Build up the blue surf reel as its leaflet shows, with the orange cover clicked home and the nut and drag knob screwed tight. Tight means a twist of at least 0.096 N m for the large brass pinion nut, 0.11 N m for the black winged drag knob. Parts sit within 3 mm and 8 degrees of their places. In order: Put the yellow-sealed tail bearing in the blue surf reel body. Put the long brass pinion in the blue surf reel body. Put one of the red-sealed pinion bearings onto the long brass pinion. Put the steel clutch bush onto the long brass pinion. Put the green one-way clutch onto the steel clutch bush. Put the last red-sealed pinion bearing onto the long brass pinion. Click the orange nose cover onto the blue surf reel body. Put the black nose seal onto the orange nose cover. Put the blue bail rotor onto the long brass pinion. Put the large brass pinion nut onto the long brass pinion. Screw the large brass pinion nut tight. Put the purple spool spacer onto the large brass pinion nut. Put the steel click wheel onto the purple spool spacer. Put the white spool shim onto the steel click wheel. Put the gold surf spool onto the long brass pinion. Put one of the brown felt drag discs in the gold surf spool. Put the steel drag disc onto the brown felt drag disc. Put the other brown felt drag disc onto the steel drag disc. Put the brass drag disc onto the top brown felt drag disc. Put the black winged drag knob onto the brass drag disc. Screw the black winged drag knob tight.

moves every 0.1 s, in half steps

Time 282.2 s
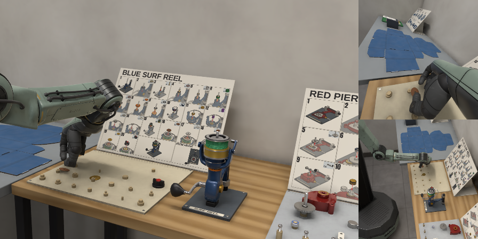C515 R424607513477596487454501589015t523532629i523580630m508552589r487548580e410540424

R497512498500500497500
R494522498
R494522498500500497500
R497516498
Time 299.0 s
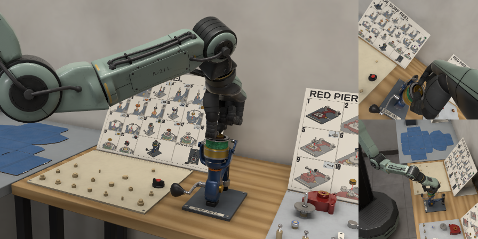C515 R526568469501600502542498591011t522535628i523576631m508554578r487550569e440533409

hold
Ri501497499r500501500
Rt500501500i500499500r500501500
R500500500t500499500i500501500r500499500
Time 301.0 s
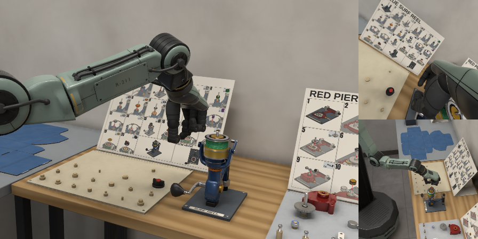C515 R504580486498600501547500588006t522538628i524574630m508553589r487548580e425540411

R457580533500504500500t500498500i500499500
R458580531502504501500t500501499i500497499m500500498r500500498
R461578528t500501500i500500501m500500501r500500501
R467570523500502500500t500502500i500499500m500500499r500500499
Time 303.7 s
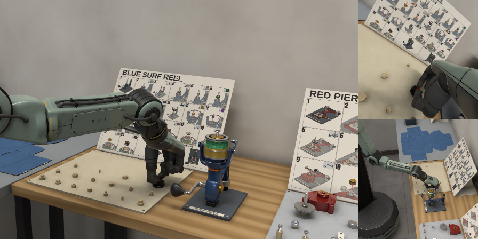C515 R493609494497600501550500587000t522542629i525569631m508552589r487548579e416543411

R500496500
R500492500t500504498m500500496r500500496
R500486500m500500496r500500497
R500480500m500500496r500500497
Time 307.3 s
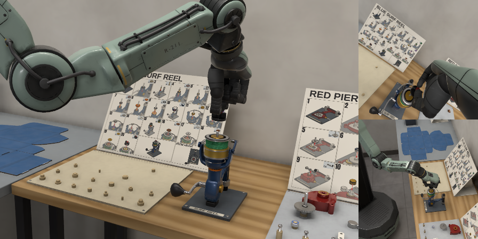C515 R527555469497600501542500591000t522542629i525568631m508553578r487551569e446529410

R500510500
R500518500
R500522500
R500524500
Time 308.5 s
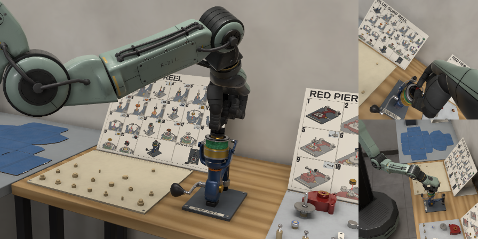C515 R527564469497600501542500591000t522542629i525569631m508553578r487551569e443530410

hold
Rt501502499i500498499
Rt500501500i500499500
Rt500499500i500501500
hold
Rt500498500i500502500
Rt500497500i499504500m500499504r500499504
Rt500499500m500500507r500499506
Rm500499509r500499507
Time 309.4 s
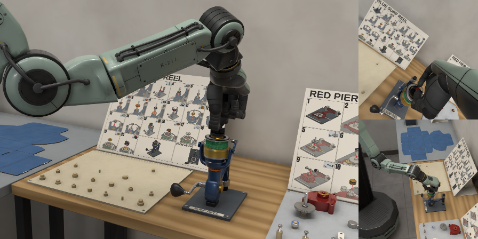C515 R527564469497600501542500591004t522539629i524573631m508553583r487550574e443530410

Rm500500507r500499506
Rm500500503r500498504
Rm500500502r500499503
Rm500500502
hold
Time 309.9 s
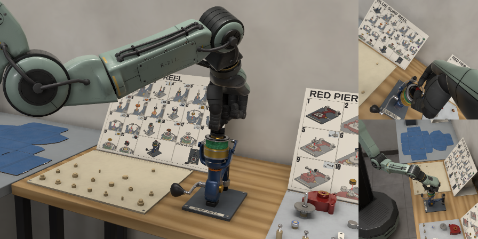C515 R527564469497600501542500591004t522540629i524573631m508552589r487549579e443530410

hold
Rt500497500i500503500
R499498502500500497500t500493500i499507499
R500498503t500490501i499510500
R500498503t500489500i498511500
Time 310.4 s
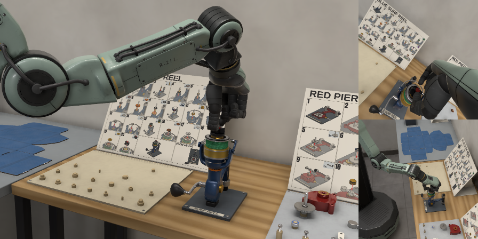C515 R527564470498600501542500591016t522532629i523581630m508552590r487549580e443531410

R500498503500498497500t500489500i499511501
R500498503t497489506i498510506
R500500503t496489512i498509510
R502500504498500499500t498489516i498510516
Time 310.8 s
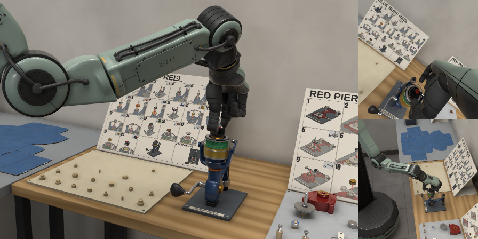C515 R527564470499600501541500591034t520520635i521593637m508552590r487549580e443531410

R502500504t500491513i499510513
R502500504t503491507
R504498505t502495503i500506503
R502496507t500497501i500503501
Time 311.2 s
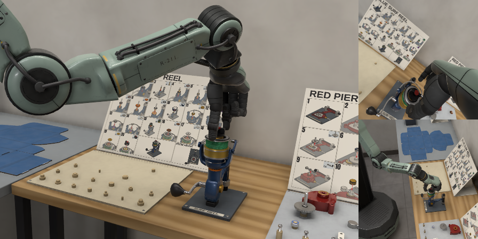C515 R528563471500600500541500591052t521508648i519606650m508552590r487549580e443530411

R501496506t499497501i500502500
R501494506
R501492506t499498500
R502492504
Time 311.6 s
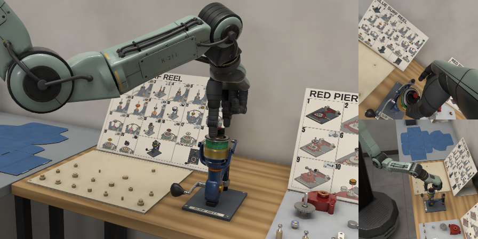C515 R528562473500600500541500591055t520505649i520606650m508552590r487549580e444529412

R502494504
R501494506
R502496507
R502496507
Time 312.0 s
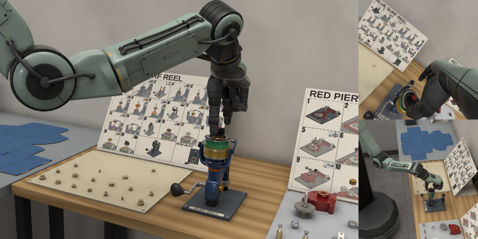C515 R528561474500600500541500591055t519505649i520606650m508552590r487549580e445529412

R501498506
R501498506
R502498507
R501498508
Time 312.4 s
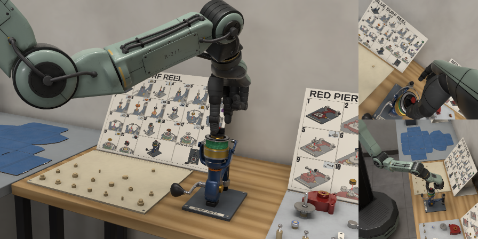C515 R529561475500600500541500591055t519505649i520606650m508552590r487549580e446528413

R501502508
R501504506
R499502504
R495500506
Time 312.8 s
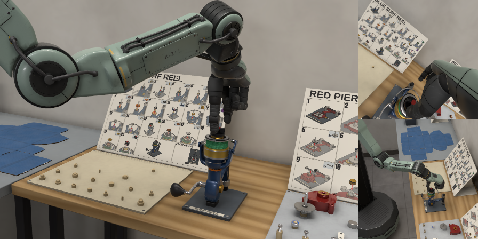C515 R529561477500600500541500591055t519505649i520606650m508552590r487549580e446528414

R490500510
R487500513
R491500518
R496500525
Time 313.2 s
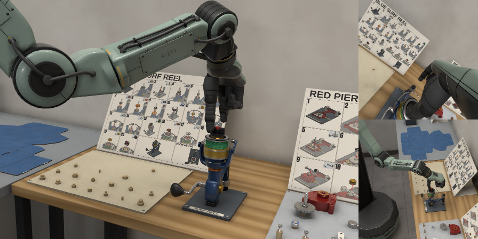C515 R527561480500600500541500591056t519504649i520606650m508552590r487549580e444528415

R504500528
R512500527t501502500
R520500520t501504500
R526500512
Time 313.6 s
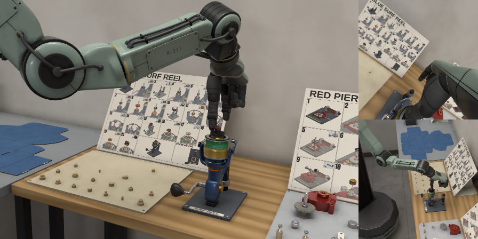C515 R529561485499600500541500591057t520503648i520606650m508552590r487549580e447525418

R529500502t500505500
R530498490t499504500
R525500481t498503500
R518500473t496500500
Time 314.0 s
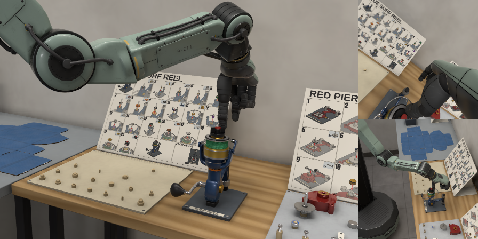C515 R535561483500600500541500591051t521509649i520606650m508552590r487549580e451522418

R505500471
R493500470t497497500
R483502472t497496500
R477500480t499494500
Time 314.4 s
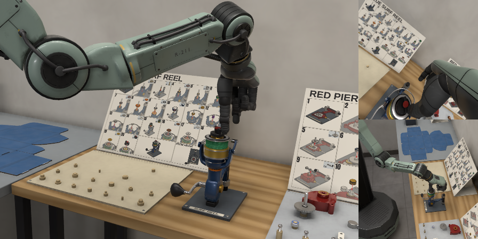C515 R534561478500600500541500591050t518510649i520606650m508552590r487549580e450524415

R470500493t500494500
R470500503t502494500
R473502512
R478500519500500500500t504497500
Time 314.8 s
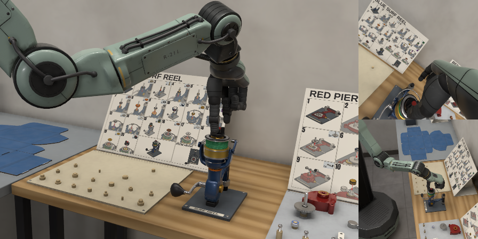C515 R528561478500600500541500591057t516503649i520606650m508552590r487549580e445528414

R486500515t504499500
Rt504501500
Rt503502500
Rt503504500
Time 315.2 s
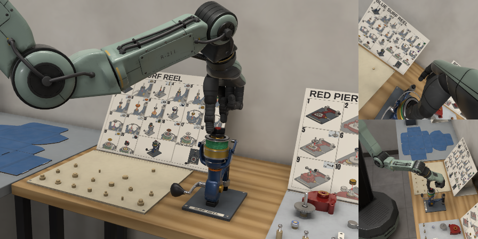C515 R527561479500600500541500591058t519502648i520606650m508552590r487549580e444529415

hold
R499500504t502504500
R499500517t501504500
R504498528t501504501
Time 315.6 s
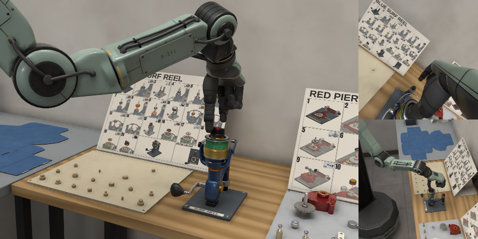C515 R527561481500600500541500591056t520504648i520606650m508552590r487549580e444528415

R511500529
R519500522
R526500512t500504500
R532500502t499503500
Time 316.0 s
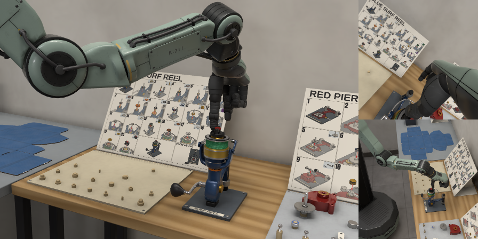C515 R531561486500600500541500591054t522506649i520606650m508552590r487549580e448524418

R530500490t498503500
R525500481t497501500
R517500475t496500500
R506500469t495498499
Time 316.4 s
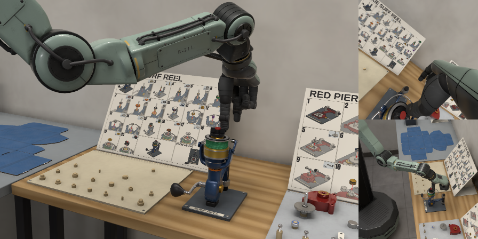C515 R536561482500600500541500591050t521510649i520606650m508552590r487549580e451522418

R494502468t496497499
R486502472t497495499
R477500480t498494500
R472500491t500494500
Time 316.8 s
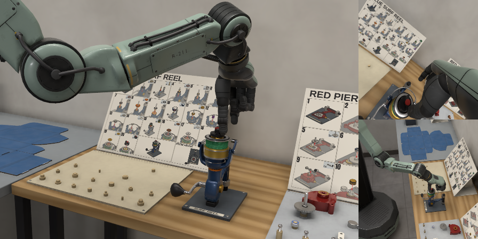C515 R532561476500600500541499591053t516507648i520606650m508552590r487549580e448526414

R470500503t501495500
R470502513t502496500
R477500520t504497500
R485500526
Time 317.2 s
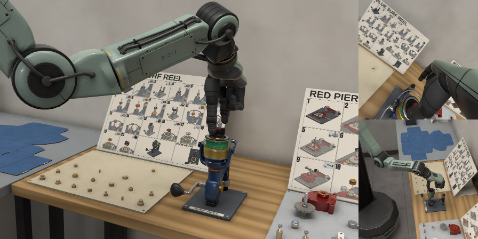C515 R527562479500600500541500591058t517502648i520606650m508552590r487549580e444529414

R497500530t505501500
R508500529
R519500525t503504501
R525498517t502505501
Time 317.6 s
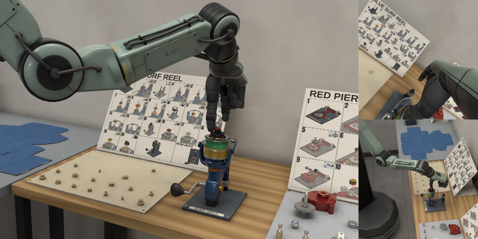C515 R529562485500600500541500591059t522501648i520606650m508552590r487549580e446526418

R528498506t500506501
R530500497t499506501
R527500485t497505500
R521500476t496503500
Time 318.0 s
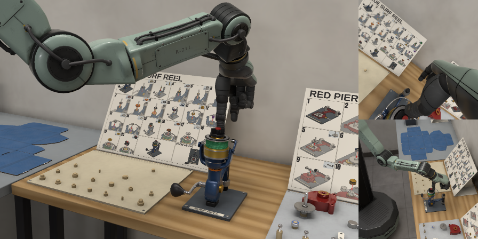C515 R534562484500600500541500591053t524508649i520606650m508552590r487549580e451522418

R512500471t495501499
R500500470t496499499
R487502470t496497499
R480502477t497494500
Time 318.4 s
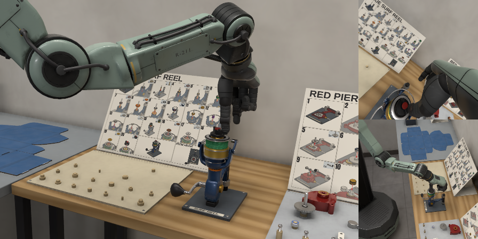C515 R535562478500600500541500591049t519512648i520606650m508552590r487549580e450524415

R474500485t499493500
R471500495t500493500
R471502508t502494500
R474500518t503496500
